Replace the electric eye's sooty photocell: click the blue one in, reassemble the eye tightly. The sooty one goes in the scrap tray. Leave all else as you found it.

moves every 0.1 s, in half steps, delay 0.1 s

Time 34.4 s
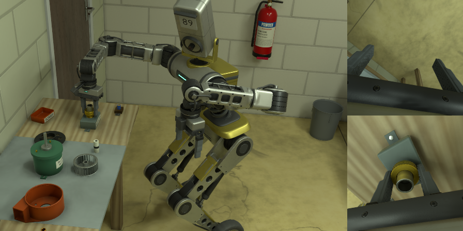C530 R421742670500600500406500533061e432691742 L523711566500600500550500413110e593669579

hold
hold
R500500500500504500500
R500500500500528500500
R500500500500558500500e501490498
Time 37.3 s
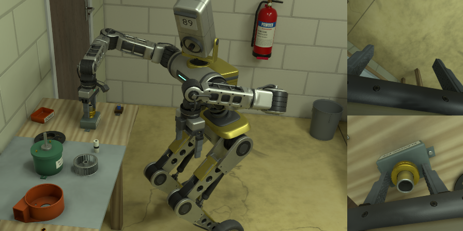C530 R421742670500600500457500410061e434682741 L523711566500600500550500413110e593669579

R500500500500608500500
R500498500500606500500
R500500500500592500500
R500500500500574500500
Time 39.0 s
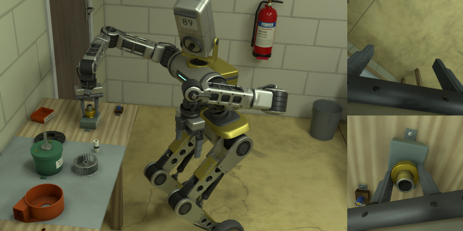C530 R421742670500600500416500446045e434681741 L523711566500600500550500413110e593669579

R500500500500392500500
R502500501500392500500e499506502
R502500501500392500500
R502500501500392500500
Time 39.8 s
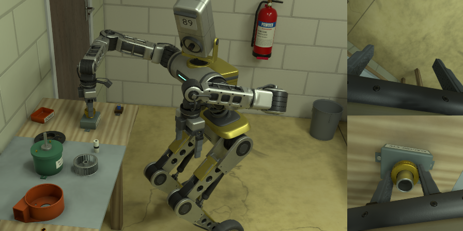C530 R421742670500600500556500417045e433684741 L523711566500600500550500413110e593669579

R502500501500390500500
R502500501500390500500
R502500501500392500500e500502500
R502500501500392500500
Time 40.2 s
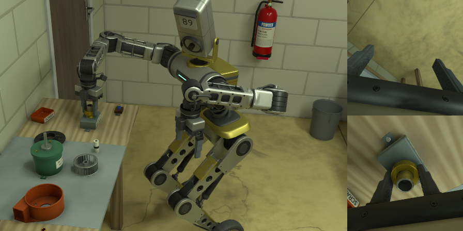C530 R421742670500600500597500474045e433686741 L523711566500600500550500413110e593669579

R502500501500392500500
R501500503500392500500
R501500503500392500500e499506502
R501500503500392500500
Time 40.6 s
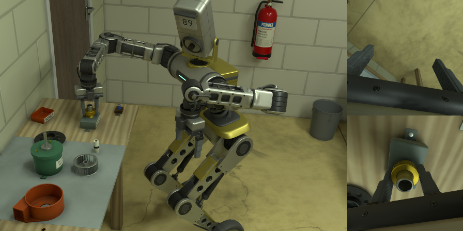C530 R421742670500600500586500552045e433688742 L523711566500600500550500413110e593669579

R499500502500392500500
R499500502500392500500e500502500
R499500502500392500500
R500500500500392500500
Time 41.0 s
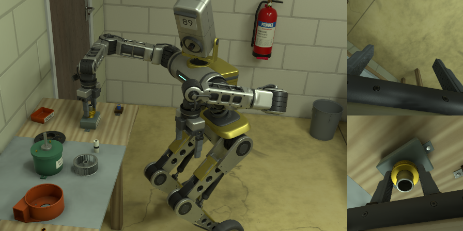C530 R421741670500600500522500598045e433689742 L523711566500600500550500413110e593670579

R500500500500392500500e499506502
R500500500500392500500
R500498500500392500500
R500496500500394500500e500502500
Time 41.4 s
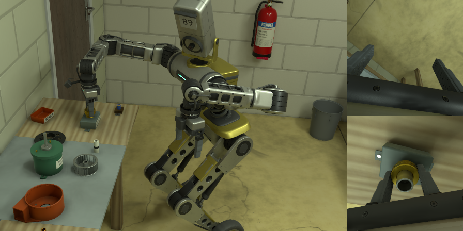C530 R421741670500600500445500584045e432691741 L523711566500600500550500413110e593669579

R500496500500406500500
R500494500500426500500
R500496500500458500500
hold
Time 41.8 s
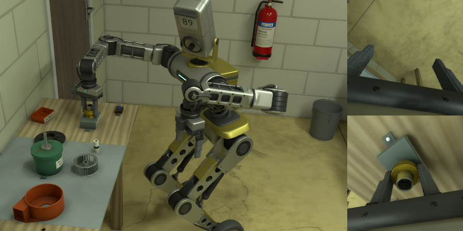C530 R421741670500600500407500536045e432691741 L523711566500600500550500413110e593669579

hold
hold
R501502498
R500502500500500500511
R500502500
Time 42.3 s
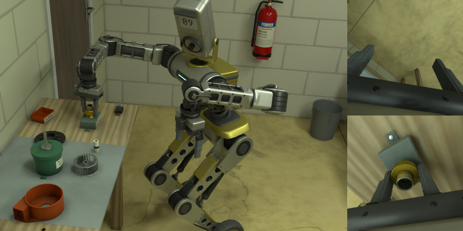C530 R422741670500600500406500534045e432691741 L523711566500600500550500413110e593669579

hold
hold
R500498500
R500490500
R500480500
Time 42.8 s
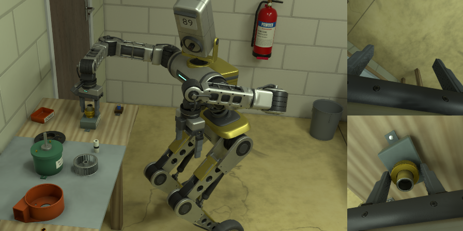C530 R421740670500600500406500534056e432691741 L523711566500600500550500413110e593669579

R500474500e503482499
R500474500
R500484500
hold
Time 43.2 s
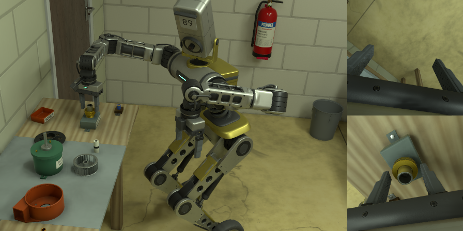C530 R421736670500600500406500534056e433688741 L523711566500600500550500413110e593670579

hold
R500500500500500500460
R500500500500500500460
R500500500500500500460
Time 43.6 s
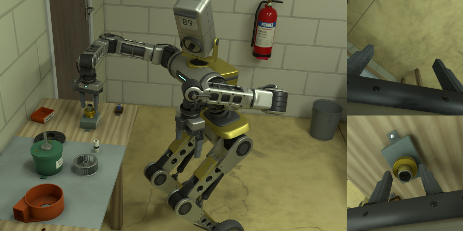C530 R421736670500600500406500534024e433688741 L523711566500600500550500413110e593669579

R500500500500500500477
R500498500
R500484500
R501468498
R501454498
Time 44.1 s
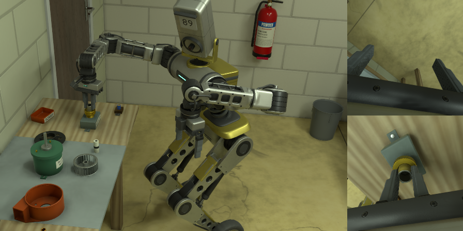C530 R421733670500600500406500534023e433687740 L523711566500600500550500413110e593670579

R504446501500502500500
R527452499500520500500
R554468495500540500500
R572486493500554500500e505478503
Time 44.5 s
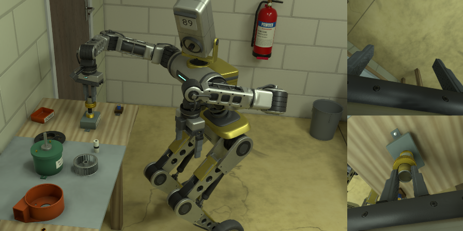C530 R425724670500600500410500543023e434683740 L523711566500600500550500413110e593669579

R579500493500558500500
R575528496500556500500
R563558497500548500500
R536580498500528500500
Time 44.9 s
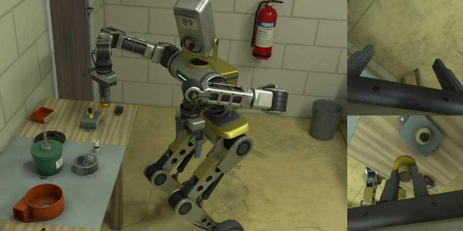C530 R442727669500600500434500575023e434682740 L523711566500600500550500413110e593669579

R513588499498510499500e494532498
R503578499
R500558500500502500500
R500540500
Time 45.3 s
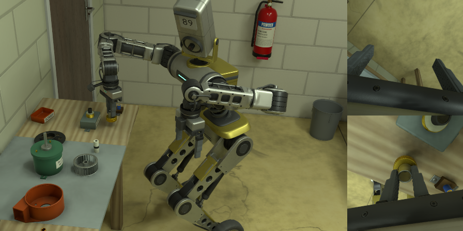C530 R445746669500600500441500581023e433689740 L523711566500600500550500413110e593669579

R500528500
R502516501
hold
hold
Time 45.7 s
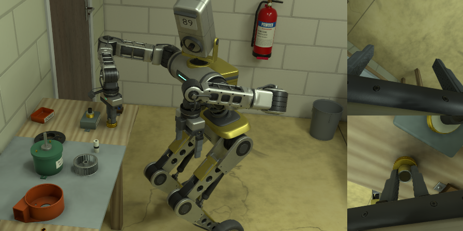C530 R445750669500600500441500581023e432691739 L523711566500600500550500413110e593669579

hold
R500502500500500500519
hold
hold
hold
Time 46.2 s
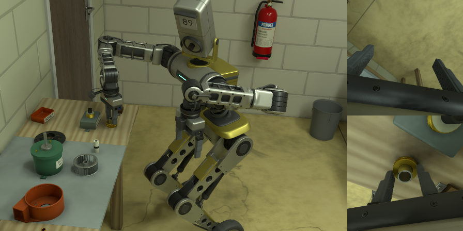C530 R445750669500600500441500581042e432691739 L523711566500600500550500413110e593669579

R498492499
R498478499
R500456500
R500436500498502503500
